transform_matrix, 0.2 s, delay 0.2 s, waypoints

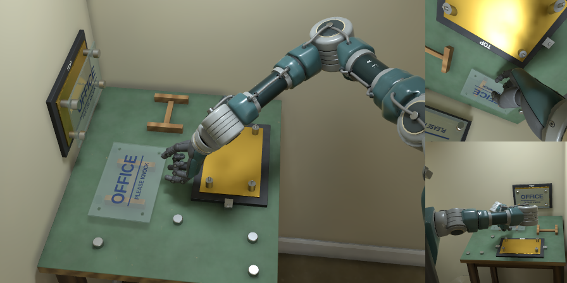R 523 -460 946, 83 -45 -34, -30 16 -94, 3, tips 17 49 121, 21 93 126, 5 40 64, -12 94 121, -20 37 55. Base. Camera 597 399 1919, -15 -67 -73, -98 21 1
matrix: -0.474 -0.303 0.827 0.523 -0.880 0.160 -0.446 -0.460 0.003 -0.939 -0.343 0.946; gripper: 0.003; thumb: 0.017 0.049 0.121; index: 0.021 0.093 0.126; middle: 0.005 0.040 0.064; ring: -0.012 0.094 0.121; little: -0.020 0.037 0.055
base: 0.000 0.000 0.000

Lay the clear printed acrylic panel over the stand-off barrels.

matrix: -0.476 -0.301 0.826 0.521 -0.879 0.160 -0.449 -0.461 0.003 -0.940 -0.341 0.938; gripper: 0.001
base: 0.001 -0.001 0.000
